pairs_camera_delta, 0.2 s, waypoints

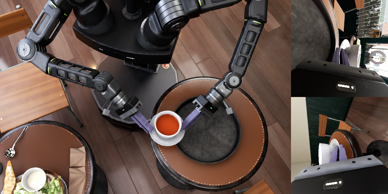R 14 128 1081, 68 72 17, -56 35 75, 5. L 157 119 1086, -68 70 21, -55 -30 -78, 6. Camera 1124, 0 -39 -92

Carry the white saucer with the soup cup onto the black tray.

R: position x=+47 y=-7 z=+2 rotation rx=+0.2 ry=+0.7 rz=-1.2 grip=-5 | L: position x=+40 y=-4 z=+1 rotation rx=-0.5 ry=-0.3 rz=+0.2 grip=-6
